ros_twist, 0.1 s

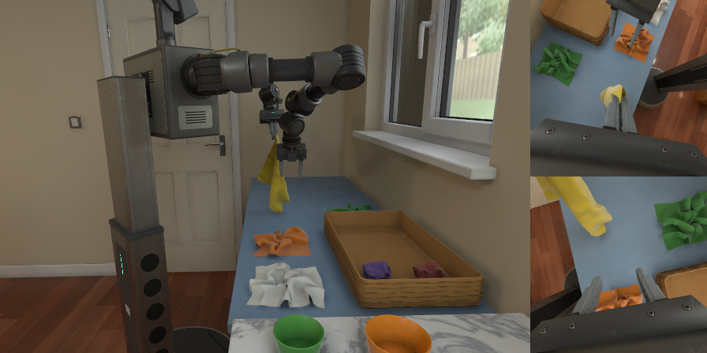R 428 -209 1028, 24 26 -93, 75 -66 1, 60. L 509 -25 1152, -21 -39 -90, -87 49 -1, 2. Base. Camera -449 -1094 1299, 63 75 -22, 76 -65 -2

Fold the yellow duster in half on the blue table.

right_twist: {linear: {x: -0.038, y: -0.036, z: -0.007}, angular: {x: 0.17, y: -0.20, z: -0.06}}
right_gripper: {position: 0.060}
left_twist: {linear: {x: 0.006, y: 0.008, z: 0.076}, angular: {x: 0.21, y: -0.08, z: -0.18}}
left_gripper: {position: 0.000}
cmd_vel: {linear: {x: 0.000, y: 0.000}, angular: {z: 0.00}}
